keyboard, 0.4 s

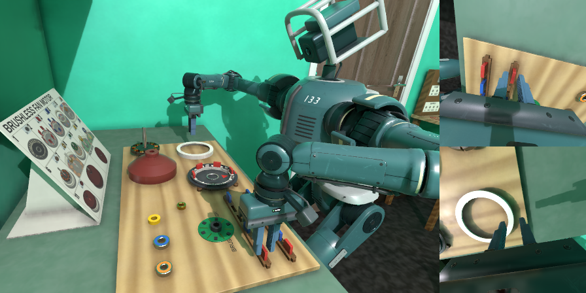R -101 353 1027, 1 100 0, -30 1 95, 28. L 111 385 409, 0 100 0, -95 0 -32, 20. Base. Camera 431, 2 38 93, 100 -5 0

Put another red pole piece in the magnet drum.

L> f3 x20
